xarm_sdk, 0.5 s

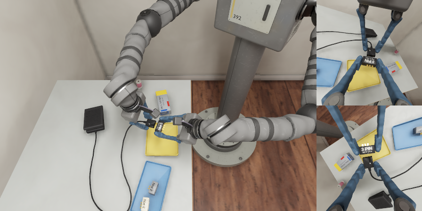R 643 -104 941, -23 1 -97, 91 35 -21, 29. L 621 -40 936, 19 -82 -54, -92 -34 21, 44. Camera 907 273 1646, -40 -44 -80, -65 75 -9
right.set_servo_cartesian([642.6, -103.9, 941.3, -167.8, -5.0, 109.7])
right.set_gripper_position(198)
left.set_servo_cartesian([621.1, -40.4, 936.0, 158.9, -54.8, -52.0])
left.set_gripper_position(303)

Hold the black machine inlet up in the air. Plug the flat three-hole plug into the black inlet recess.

right.set_servo_cartesian([638.9, -96.1, 940.4, -167.9, -5.9, 109.3])
right.set_gripper_position(1)
left.set_servo_cartesian([621.0, -41.2, 935.8, 158.9, -54.8, -51.9])
left.set_gripper_position(236)
